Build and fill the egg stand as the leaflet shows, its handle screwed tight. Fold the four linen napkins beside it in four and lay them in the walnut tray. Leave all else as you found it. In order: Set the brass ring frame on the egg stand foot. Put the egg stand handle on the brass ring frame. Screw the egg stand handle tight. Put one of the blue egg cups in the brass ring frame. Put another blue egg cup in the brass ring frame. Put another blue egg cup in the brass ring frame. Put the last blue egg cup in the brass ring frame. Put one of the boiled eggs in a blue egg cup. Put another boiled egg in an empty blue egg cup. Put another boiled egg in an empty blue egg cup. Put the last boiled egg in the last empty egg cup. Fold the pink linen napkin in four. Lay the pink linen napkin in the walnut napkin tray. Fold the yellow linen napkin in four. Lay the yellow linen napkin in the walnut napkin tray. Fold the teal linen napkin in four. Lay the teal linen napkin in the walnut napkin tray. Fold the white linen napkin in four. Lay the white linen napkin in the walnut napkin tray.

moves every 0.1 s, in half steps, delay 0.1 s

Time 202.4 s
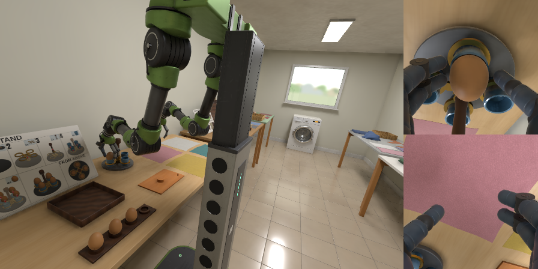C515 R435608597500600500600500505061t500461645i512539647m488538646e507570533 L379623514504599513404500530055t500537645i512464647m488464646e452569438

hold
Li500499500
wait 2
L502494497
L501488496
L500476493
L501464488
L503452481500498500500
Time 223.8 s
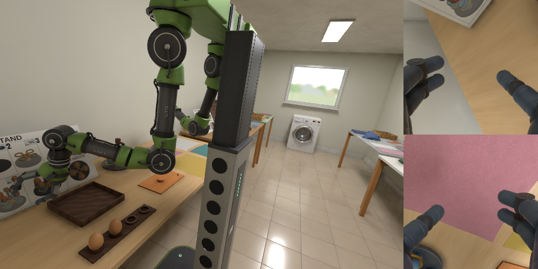C515 R435608597500600500600500505061t500461645i512539647m488538646e507570533 L366612391435572477568569525060t500539645i512462646m488462646e474574414

L542500444515456503500
L543502447513456502500
L546502449513454502500
L547500452513454502500
L550500454515454503500
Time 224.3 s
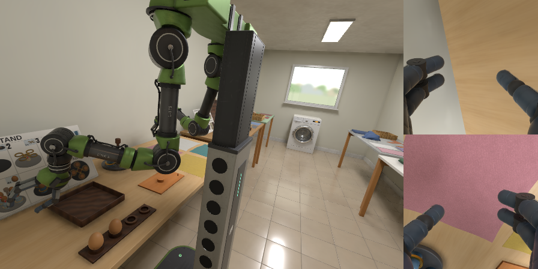C515 R435608597500600500600500505061t500461645i512539647m488538646e507570533 L374612379444574464553566553060t500539645i512462646m488462646e477574416

L552502458516456501500
L553502461516454501500
L552502465516454501500
L553502468516454501500
L555500472514456500500
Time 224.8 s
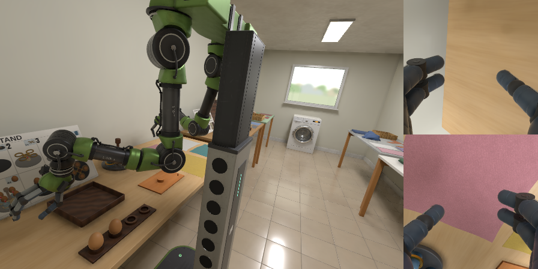C515 R435608597500600500600500505061t500461645i512539647m488538646e507570533 L385613371457578456531559574060t500539645i512462646m488462646e481574418

L556500475514456500500
L556500478516456501500
L557502480516456501500
L556502485517456500500
L556502489517456500500
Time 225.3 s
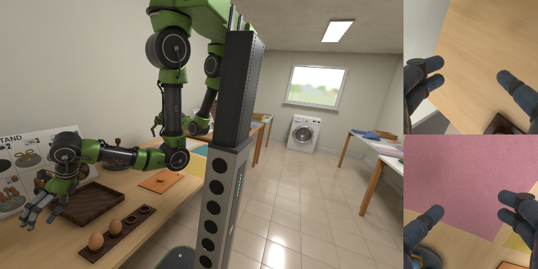C515 R435608597500600500600500505061t500461645i512539647m488538646e507570533 L397613366471584454504550587060t500539645i512462646m488462646e484573421

L556502492517456500500
L555500496519456501500
L554500498519456501500
L554500502519456501500
L553500504520456499500
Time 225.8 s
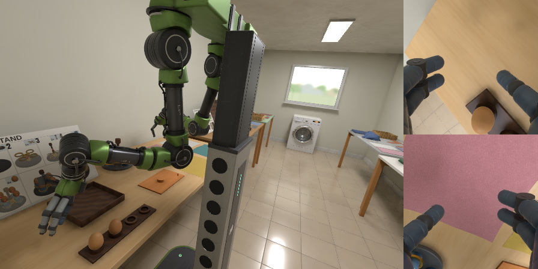C515 R435608597500600500600500505061t500461645i512539647m488538646e507570533 L409614365486590458476537589060t500539645i512462646m488462646e487572425

L552500509520456499500
L550500512520456499500
L548500515520458499500
L545500519522458500500
L543500522522458500500
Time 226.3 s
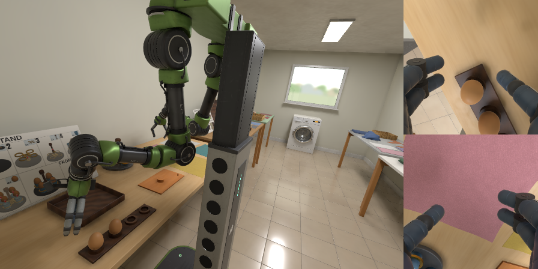C515 R435608597500600500600500505061t500461645i512539647m488538646e507570533 L420614367498595470448525582060t500539645i512462646m488462646e489571430

L542500523522458500500
L539498524522458500500
L538498526524458500500
L536498529524458500500
L532498531524460500500
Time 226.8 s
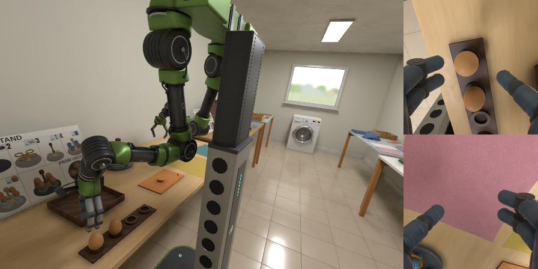C515 R435608597500600500600500505061t500461645i512539647m488538646e507570533 L428614373505599487425513565060t500539645i512462646m488462646e490570436

L530498535524460500500
L529498536526460501500
L533504541525460502500
L533512544523464501500
L525512534516476501500
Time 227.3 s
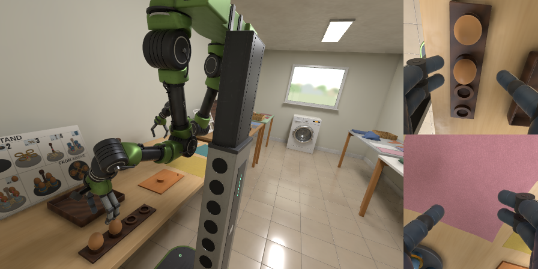C515 R435608597500600500600500505061t500461645i512539647m488538646e507570533 L435614381506600506409503541060t500539645i512462646m488462646e490568443

hold
L507502504503496499500
hold
hold
hold
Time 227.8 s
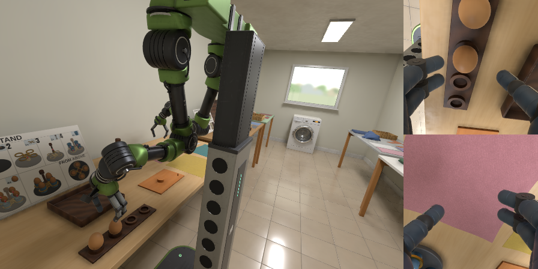C515 R435608597500600500600500505061t500461645i512539647m488538646e507570533 L437615385505599512406501534060t500539645i512462646m488462646e491566448

L513518509
L524536518502498501500
L524544521
L517536514
L507520504
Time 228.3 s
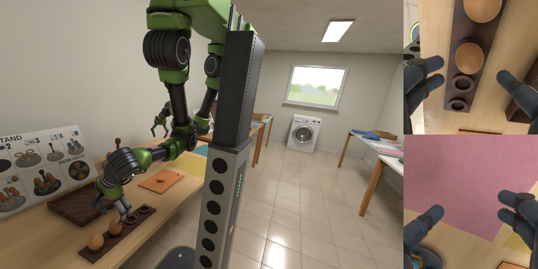C515 R435608597500600500600500505061t500461645i512539647m488538646e507570533 L440620388505599513406500533060t500539645i512462646m488462646e491565451

hold
hold
hold
L501502498
L501504498
L500510500
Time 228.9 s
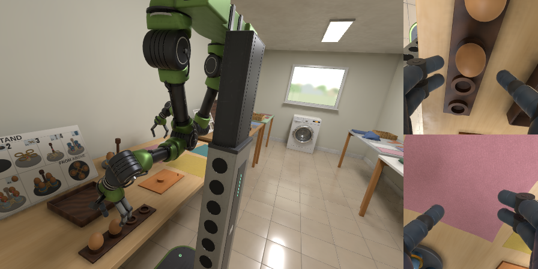C515 R435608597500600500600500505061t500461645i512539647m488538646e507570533 L441622388505599513406500533060t500539645i512462646m488462646e491564452

L500516500
L499522502500498500500
L502526501
L502528501
L503528499
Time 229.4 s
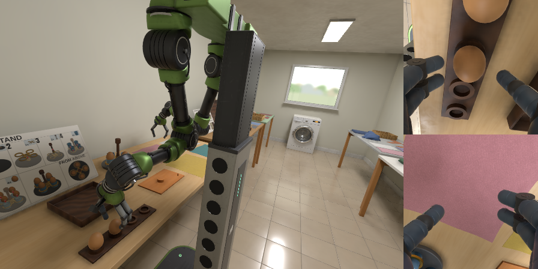C515 R435608597500600500600500505061t500461645i512539647m488538646e507570533 L440626388505599513405500533060t500539645i512462646m488462646e492564452

L501526498
L501522498
L501516498
L501512498
hold
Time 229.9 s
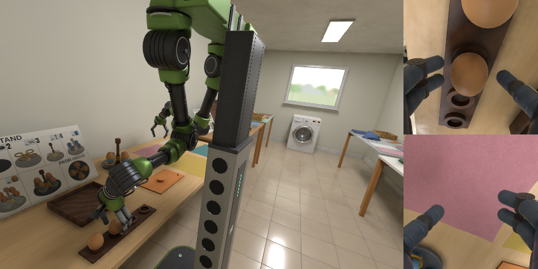C515 R435608597500600500600500505061t500461645i512539647m488538646e507570533 L440631389505599513405500532060t500539645i512462646m488462646e491564452

hold
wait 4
L502500501
hold
hold
L501500498
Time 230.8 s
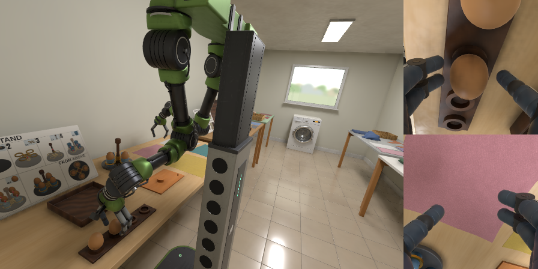C515 R435608597500600500600500505061t500461645i512539647m488538646e507570533 L440632389505599513405500532060t500539645i512462646m488462646e492564452

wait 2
Lt500492500i500508500m500508500
Lt500488500i500512500m500512500
Lt500488500i500512500m500512500
Lt500498500i500501500m500501500
Lt500496499i500503499m500503499
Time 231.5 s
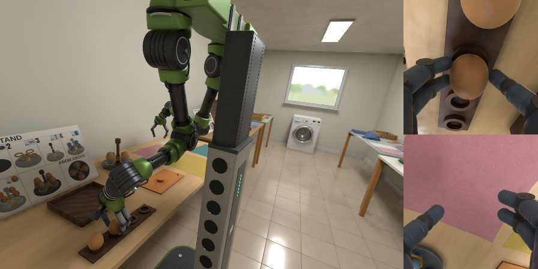C515 R435608597500600500600500505061t500461645i512539647m488538646e507570533 L440632389505599513405500532039t500528645i512471647m488472647e492564452

Lt500495499i500504499m500503499
Lt500493498i500506499m500505499
Lt500495499
Lt500495499i500506499m500505499
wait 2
L501496498
L501492498
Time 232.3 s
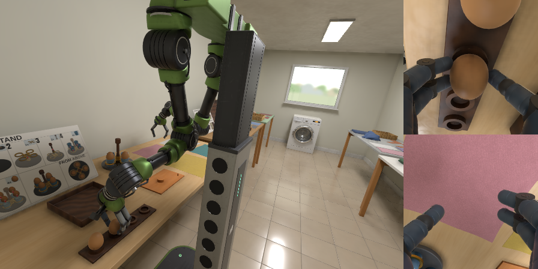C515 R435608597500600500600500505061t500461645i512539647m488538646e507570533 L440632389505599513405500532038t500527645i512472646m488473646e492564452

L501484498
L498476499
L495466497500502500500
L487458494500504500500
L477454484500506500500
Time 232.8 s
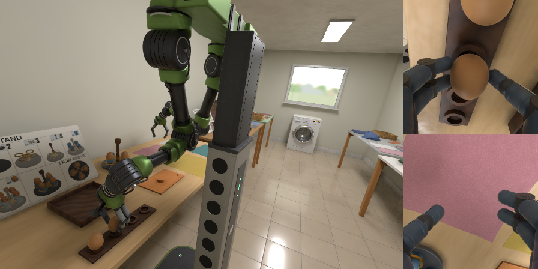C515 R435608597500600500600500505061t500461645i512539647m488538646e507570533 L440628389505599513405500533038t500527645i512472646m488473646e492564452

L464452478500508500500
L452458468500508500500
L442464464502510501500
L434472465502510501500
L429476474502514501500
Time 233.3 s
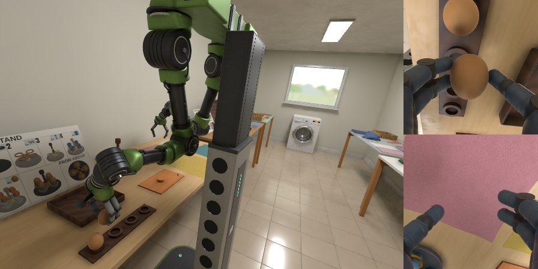C515 R435608597500600500600500505061t500461645i512539647m488538646e507570533 L432619384506599512407501538038t500527645i512472646m488473646e492568443

L425482490500518500500
L423484506500524500500
L425490522500528500500
L427492530502532501500
L429494537502532501500
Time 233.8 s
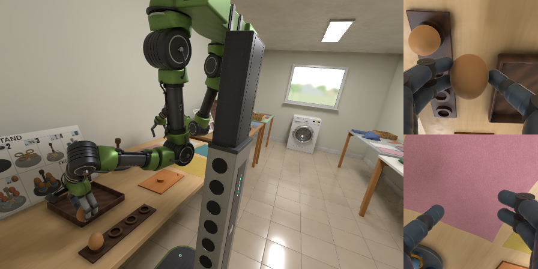C515 R435608597500600500600500505061t500461645i512539647m488538646e507570533 L416615383508599511414501551038t500527645i512472646m488473646e487572428

L430494540502534501500
L430496542502532501500
L434496545502532501500
L438494550502530501500
L445494557501530503500
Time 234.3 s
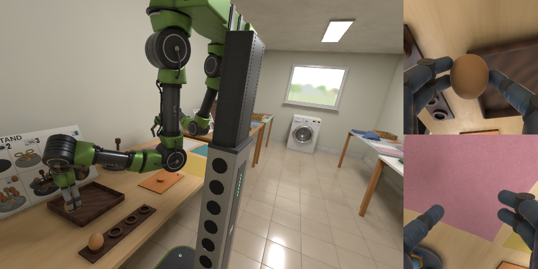C515 R435608597500600500600500505061t500461645i512539647m488538646e507570533 L401615392511599510428501570038t500527645i512472646m488473646e480574419

L454494565501528503500
L465494570502526501500
L473494576502524501500
L481494579502522501500
L485494579502522501500
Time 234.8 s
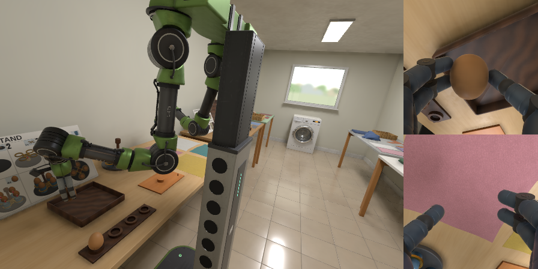C515 R435608597500600500600500505061t500461645i512539647m488538646e507570533 L391614406512599507444501583038t500527645i512472646m488473646e475574415

L490494580502520501500
L490494580502520501500
L491494581500518500500
L491494581500520500500
L494494580502518501500
